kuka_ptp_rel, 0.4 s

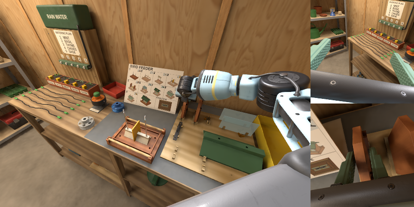R joints 103 41 -112 78 -123 68 91, 629 -385 150, 47 -41 -78, -65 -76 1, 27. L joints 2 40 74 139 -113 79 -7, 285 556 436, 98 19 -9, 17 -97 -17, 110. Torso joints 515. Base. Head -16 38. Camera 98 -24 592, 76 -22 -62, -28 -96 0

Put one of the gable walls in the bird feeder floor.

R: PTP_REL {A1 0.04, A2 -0.05, A3 0.06, A4 -0.09, A5 0.09, A6 0.07, A7 -0.15}
R: GRIP(0.2)
